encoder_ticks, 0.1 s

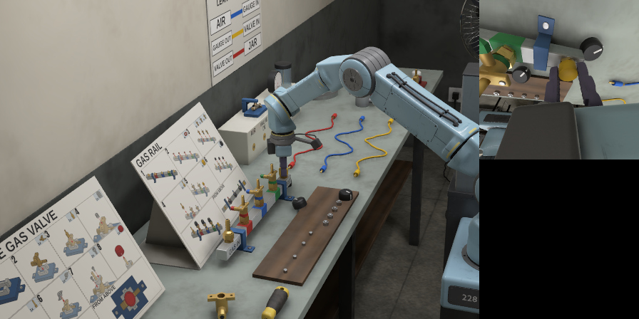R joints 109 57 -8 67 -10 66 -71, -192 -600 70, 0 0 -100, -91 -42 0, 25. Torso joints 531. Base. Camera 1588 69 925, -84 -38 -39, -39 92 -5
3286,2698,1955,2814,1939,2798,1245,25,531,0,0,2048

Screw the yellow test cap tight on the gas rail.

3246,2712,1876,2798,2013,2818,1506,0,531,0,0,2048
